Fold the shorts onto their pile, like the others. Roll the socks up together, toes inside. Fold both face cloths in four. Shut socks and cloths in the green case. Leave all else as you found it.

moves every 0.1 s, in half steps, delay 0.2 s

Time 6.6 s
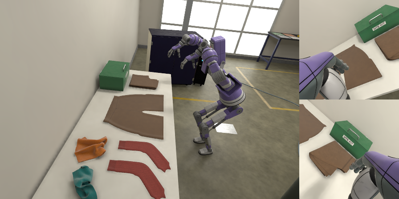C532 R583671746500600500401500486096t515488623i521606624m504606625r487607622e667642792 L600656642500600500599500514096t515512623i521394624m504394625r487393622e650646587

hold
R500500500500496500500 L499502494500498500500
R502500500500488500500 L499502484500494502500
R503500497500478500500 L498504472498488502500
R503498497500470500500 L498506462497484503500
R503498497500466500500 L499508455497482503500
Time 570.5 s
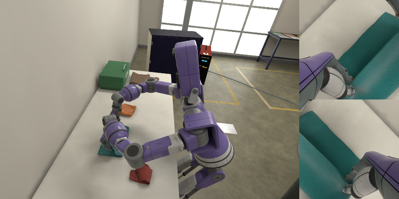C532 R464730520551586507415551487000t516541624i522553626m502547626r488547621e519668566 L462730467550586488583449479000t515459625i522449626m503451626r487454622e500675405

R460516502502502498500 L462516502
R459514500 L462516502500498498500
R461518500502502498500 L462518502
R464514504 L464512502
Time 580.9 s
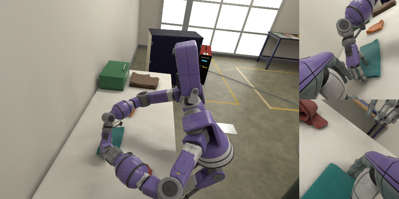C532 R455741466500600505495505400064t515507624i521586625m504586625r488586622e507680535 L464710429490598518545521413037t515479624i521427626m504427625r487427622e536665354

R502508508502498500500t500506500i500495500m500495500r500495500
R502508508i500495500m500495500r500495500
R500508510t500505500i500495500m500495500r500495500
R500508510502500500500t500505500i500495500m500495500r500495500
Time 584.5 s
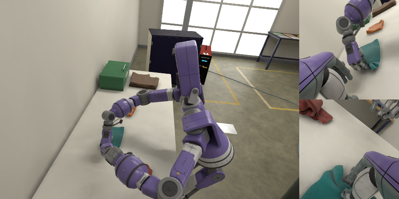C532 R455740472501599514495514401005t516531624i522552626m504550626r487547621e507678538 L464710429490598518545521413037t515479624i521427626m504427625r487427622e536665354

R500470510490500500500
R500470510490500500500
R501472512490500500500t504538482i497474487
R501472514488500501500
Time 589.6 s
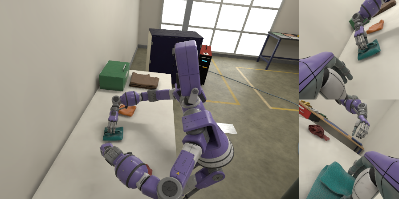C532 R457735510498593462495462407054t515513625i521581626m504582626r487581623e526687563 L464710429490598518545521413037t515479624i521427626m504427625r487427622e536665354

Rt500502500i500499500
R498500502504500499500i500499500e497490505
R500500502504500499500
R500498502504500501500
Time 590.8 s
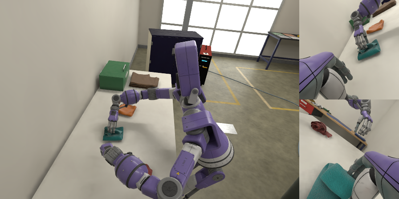C532 R457735511499595470495470405060t515509624i521584625m504585625r487585622e525684565 L464710429490598518545521413037t515479624i521427626m504427625r487427622e536665354

R500498502502500500500
hold
hold
hold
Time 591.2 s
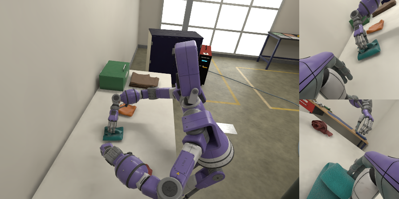C532 R457734512498596472495472404060t515509624i521584625m504585625r487585622e525683566 L464710429490598518545521413037t515479624i521427626m504427625r487427622e536665354

Rt500499500i500501500r500501500
R499498494506500501500t500494500i500506500m500506500r500506500
R498494488512500499500t500490500i500510500m500510500r500510500
R496490480518500498500
R493490479522500499500
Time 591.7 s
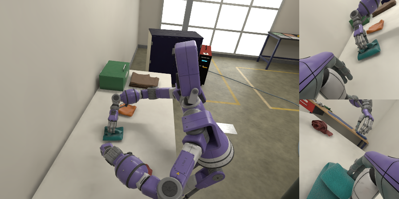C532 R457734512499596474495474404064t515507624i521586625m504586625r487587622e525683565 L464710429490598518545521413037t515479624i521427626m504427625r487427622e536665354

R493492479526500499500
R494494481526500499500
R495498485526500499500
R495500487524500499500
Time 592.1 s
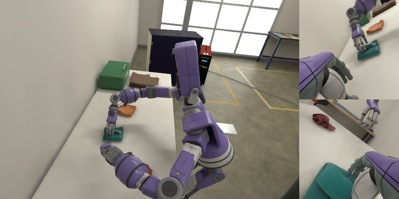C532 R456732508500599489495489401080t515499624i521594625m504594625r487595622e522679564 L464710429490598518545521413037t515479624i521427626m504427625r487427622e536665354

R496500489522500499500
R496502493520500500500
R497504495516500499500
R497504497510500500500
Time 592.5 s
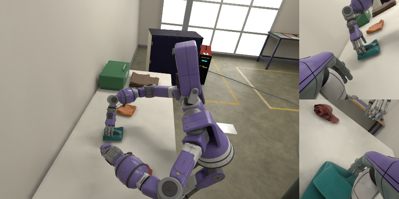C532 R455732506500600507495507400080t515499624i521594625m504594625r487595622e517676561 L464710429490598518545521413037t515479624i521427626m504427625r487427622e536665354

R498502498506500501500
hold
hold
Rm501500500
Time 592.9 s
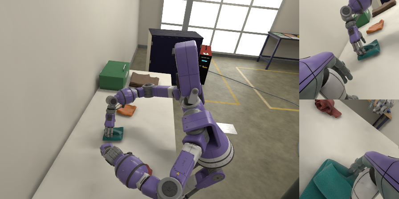C532 R455733506500599516495516401080t515499624i521594625m504594625r487595622e515675558 L464710429490598518545521413037t515479624i521427626m504427625r487427622e536665354

hold
hold
hold
R502502508
R501504514
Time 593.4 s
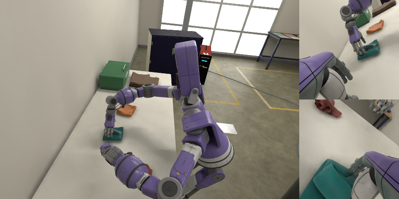C532 R455733506500599516495516401080t515499624i521594625m504594625r487595622e515675558 L464710429490598518545521413037t515479624i521427626m504427625r487427622e536665354

R503506522e504494509
R501506526
R500504531m499500500
R502506530
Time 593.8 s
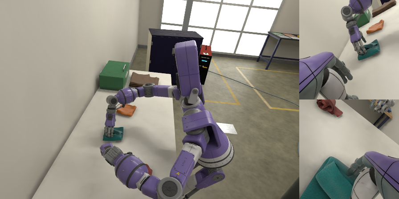C532 R455734509500599516495516401080t515499624i521594625m505594625r487595622e516674560 L464710429490598518545521413037t515479624i521427626m504427625r487427622e536665354

R502504530
R502504530
R502500528
R502498528
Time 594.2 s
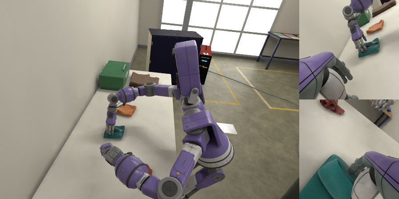C532 R455734515500599516495516401081t515499624i521594625m504595625r487595622e518674562 L464710429490598518545521413037t515479624i521427626m504427625r487427622e536665354

R500496531
R500494529
R500492531
R502492530m501499500
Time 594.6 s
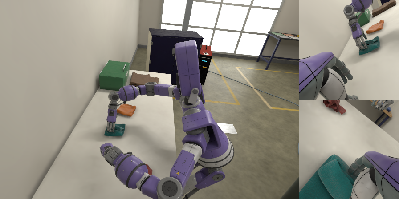C532 R455734521500599516495516401081t515499624i521594625m504595625r487595622e520674565 L464710429490598518545521413037t515479624i521427626m504427625r487427622e536665354

R502496528
R502500528
R502502530
R502502530
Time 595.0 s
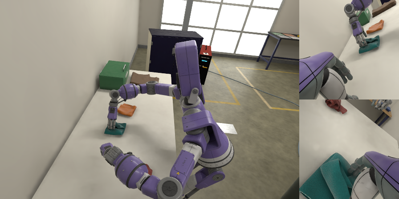C532 R456733527500599516495516401080t515499624i521595625m504594625r487595622e522673567 L464710429490598518545521413037t515479624i521427626m504427625r487427622e536665354

R500502529
R500502529
R501504526
R503504524m499500500
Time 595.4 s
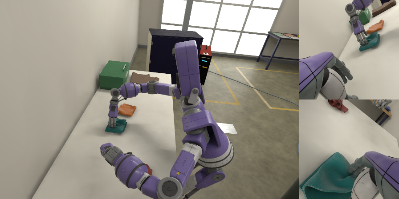C532 R456733533500599516495516401081t515499624i521595625m505594625r487595622e523673569 L464710429490598518545521413037t515479624i521427626m504427625r487427622e536665354

R502504518
R501504512
hold
Ri500499500
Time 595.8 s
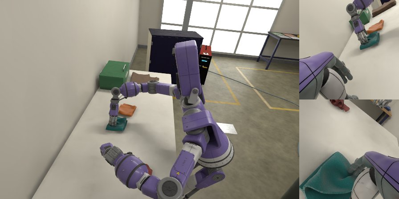C532 R456734538500599516495516401081t515499624i521595625m504594625r487595622e524673570 L464710429490598518545521413037t515479624i521427626m504427625r487427622e536665354

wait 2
R500492498e494490501
R498484498498500498500
R496472499496500499500m501500500
R493468497496500501500
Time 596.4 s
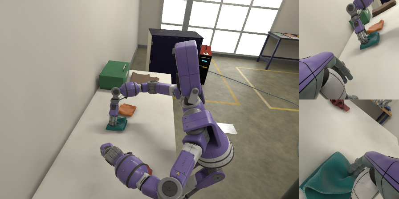C532 R456733538501599516495516401080t515499624i521594625m504594625r487595622e524672570 L464710429490598518545521413037t515479624i521427626m504427625r487427622e536665354

R485466499494500501500
R480470500494500499500
R476476501494500499500m499500500
R476484501
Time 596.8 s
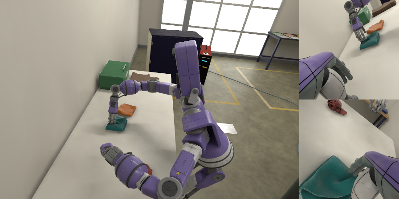C532 R454726538500599511495511401080t515499624i521594625m505594625r487595622e522669569 L464710429490598518545521413037t515479624i521427626m504427625r487427622e536665354

R480488502498500500500
R486492501498500500500
hold
hold
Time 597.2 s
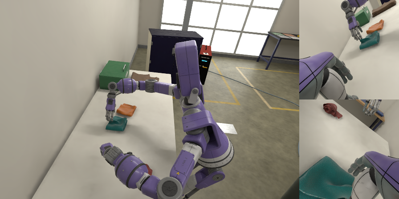C532 R450723538501600509495509401080t515499624i521594625m504594625r487595622e519668566 L464710429490598518545521413037t515479624i521427626m504427625r487427622e536665354

R500500502
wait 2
R500500500
R502492498500504500500t500506500i500495500m500495500r500494500 L503498495500498500500t500505500i500495500m500495500r500495500
R505478495498510500500t500510500r500490500 L509496484500492498500t500511500i500490500m500490500r500489500
R510462492496520501500t500505500i500495500m500495500r500495500 L515492472500484498500t500516500i500485500m500485500r500486500
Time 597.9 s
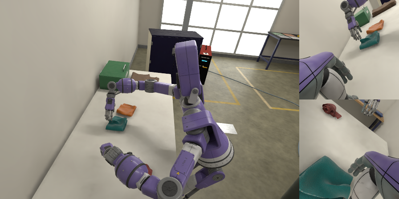C532 R449723538501600509495509400080t515499624i521594625m504594625r487595622e518668565 L464710429490598518545521413037t515479624i521427626m504427625r487427622e536665354

R516448486496528501500t500504500i500495500m500495500r500496500 L520490461498478498500t500517500i500483500m500483500r500483500
R517440486494532501500t500503500i500495500m500495500e538478543 L525490454498474498500t500518500i500483499m500483500r500483500
R517442484494534501500t500509500i500495500m500498500e539476541 L527492453498474498500t500517499i500487500m500483500r500482500
R519446484495534503500t500501500i500499500m500498500 L528492451497472497500t500512498i500492499m500488500
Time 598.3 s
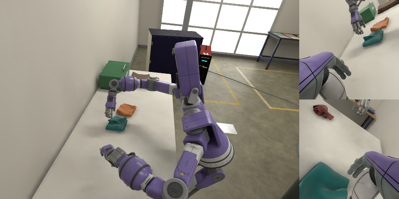C532 R452714536501600506479507402065t515507624i521586625m504587625r488586622e525665573 L467709423489598516556519419074t515497625i521408626m504408626r487408622e544661349

R521452483495532503500t500499500 L528494451497472497500i500494499
R521450483493534506500 L532494448497472497500i500496499
R521452483493534506500 L532496448497474497500
R521454481493534506500 L532496446497474497500
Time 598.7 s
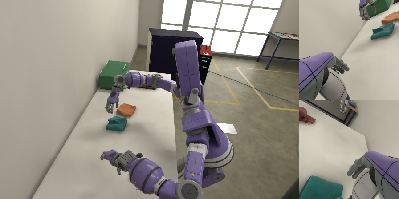C532 R455704533500600503459503409059t515510624i521584625m504585625r488585622e531662579 L472707413488599512570517430096t515512623i521396625m504394626r487394622e553656345

R523456481493532506500 L533498446497474497500
R523458481495532505500 L534500448498474498500
R523458481495534505500 L535502445498474498500
R523460481495534505500 L537504445499474496500e559472500
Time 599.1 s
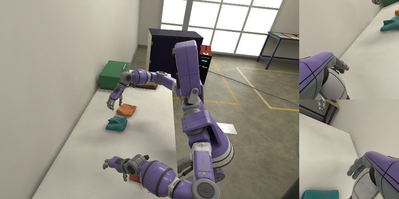C532 R459694529496600499438497422060t515510624i521584625m504584625r488585622e538659584 L479707402488599508582514445096t515513623i521396625m504394626r487394622e565650343

R523460481495534505500 L541506442499474496500
R524462479495534505500 L543506442500474498500
R524462479495534505500e512480508 L544508439497472497500
R526468478495532505500 L544510439499472496500
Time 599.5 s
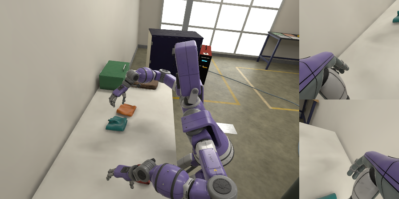C532 R464686525492600497421492439060t515510624i521584625m504584625r488585622e543656587 L487707391489599506591513461096t515513623i521396625m504394626r487394622e577643343

R524470479495532505500 L544512439499474496500
R524472479495532505500 L543512442500476498500
R523476481495530503500 L541512444498476498500
R517482484497524503500 L535510454498480498500
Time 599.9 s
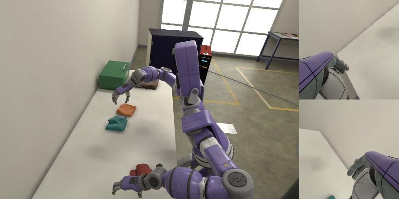C532 R469679520487599497409486460060t515510624i521584625m504584625r488585622e544653588 L497709378490599503597510480096t515513623i521396625m504394626r487394622e589636346

R512488487497516503500 L526508468500486498500e526498509
R507492492498510502500 L514506481500492498500e517502504
R503498497
hold
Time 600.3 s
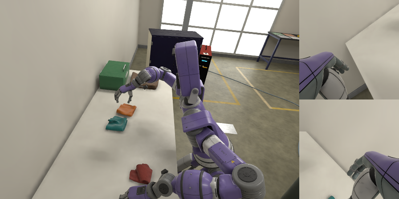C532 R473675517483598496404483477060t515510624i521584625m504584625r488585622e542651587 L504711368491600501599509494096t515513623i521396625m504394626r487394622e598634348

hold
hold
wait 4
B500497500
B500492500
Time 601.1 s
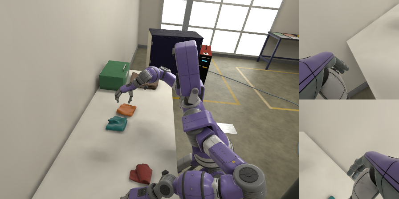C532 R473674516483598496404482479060t515510624i521584625m504584625r488585622e542651587 L505712367491600500599509495096t515513623i521396625m504394626r487394622e598634349

B500487500
B500482500
B500477500
B500472500
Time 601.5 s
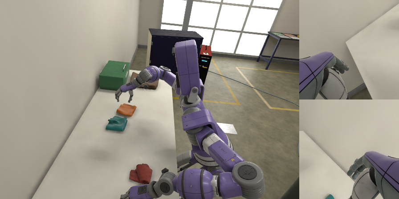C532 R473674520483598496404482479060t515510624i521584625m504584625r488585622e542651590 L505712371491600500599509495096t515513623i521396625m504394626r487394622e599634351

B500468500
B500466500
B500464501
B500462501
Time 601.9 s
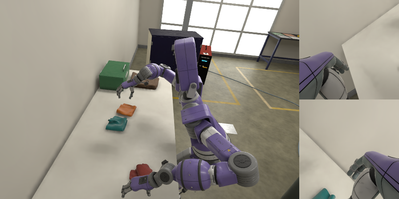C532 R474674532483598496404482479060t515510624i521584625m504584625r488585622e542651601 L505712383491600500599509495096t515513623i521396625m504394626r487394622e599634362

B500462500
B500463500
B500463500
B500465500
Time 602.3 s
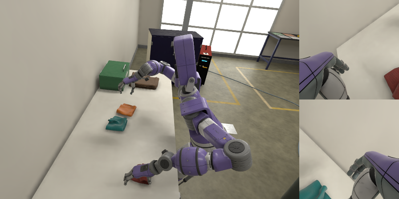C532 R475674548483598496404482479060t515510624i521584625m504584625r488585622e543651616 L506712399491600500599509495096t515513623i521396625m504394626r487394622e600634378

B500468500
B500472500
B500476500
B500480500
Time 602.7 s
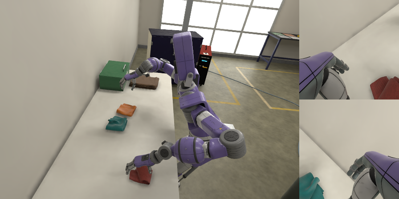C532 R475674562483598496404482479060t515510624i521584625m504584625r488585622e544651631 L507712413491600500599509495096t515513623i521396625m504394626r487394622e601634393

B500485501
B500491501
hold
hold
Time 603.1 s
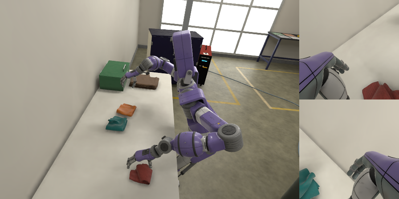C532 R475674570483598496404482479060t515510624i521584625m504584625r488585622e544651639 L507712421491600500600509495096t515513623i521396625m504394626r487394622e601634401

hold
hold
hold
hold
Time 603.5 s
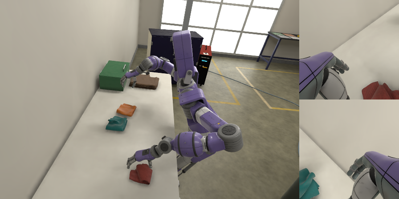C532 R475674569483598496404482479060t515510624i521584625m504584625r488585622e544651640 L507712420491600500600509496096t515513623i521396625m504394626r487394622e601634402

hold
hold
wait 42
L507506505500498502500
L512512510501498504500
